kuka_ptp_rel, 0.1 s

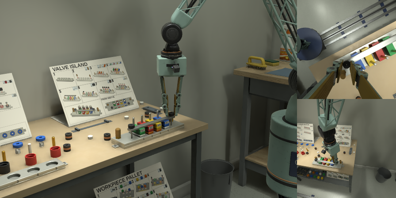R joints 75 23 122 0 35 -93, 183 -585 96, 0 0 -100, 31 -95 0, 26. Torso joints 21. Base. Camera 1758 -305 621, -93 -23 -28, -23 97 -2

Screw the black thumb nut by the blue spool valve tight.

PTP_REL {A1 -0.03, A2 0.00, A3 -0.01, A4 -0.08, A5 0.03, A6 8.88}
GRIP(0.0)
